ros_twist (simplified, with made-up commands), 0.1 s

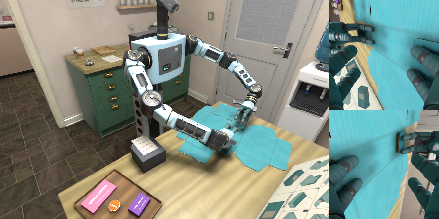R 568 -55 48, -7 85 -53, -4 53 85, 68, tips 18 -41 131, 19 43 131, -19 43 131, -19 -41 131. L 555 72 59, 7 -85 -52, -4 52 -85, 69, tips 19 42 131, 19 -43 131, -19 -43 131, -19 41 131. Base. Camera 812 -763 663, -58 60 -55, 72 70 -1

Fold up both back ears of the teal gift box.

right_twist: {linear: {x: 0.000, y: 0.000, z: 0.000}, angular: {x: 0.00, y: 0.00, z: 0.00}}
right_gripper: {position: 0.077}
right_thumb: {thumb_x: 0.000, thumb_y: 0.000, thumb_z: 0.000}
right_index: {index_x: 0.000, index_y: 0.000, index_z: 0.000}
right_middle: {middle_x: 0.000, middle_y: 0.000, middle_z: 0.000}
right_ring: {ring_x: 0.000, ring_y: 0.000, ring_z: 0.000}
left_twist: {linear: {x: 0.000, y: 0.000, z: 0.000}, angular: {x: 0.00, y: 0.00, z: 0.00}}
left_gripper: {position: 0.070}
left_thumb: {thumb_x: 0.000, thumb_y: 0.000, thumb_z: 0.000}
left_index: {index_x: 0.000, index_y: 0.000, index_z: 0.000}
left_middle: {middle_x: 0.000, middle_y: 0.000, middle_z: 0.000}
left_ring: {ring_x: 0.000, ring_y: 0.000, ring_z: 0.000}
cmd_vel: {linear: {x: 0.000, y: 0.000}, angular: {z: 0.00}}
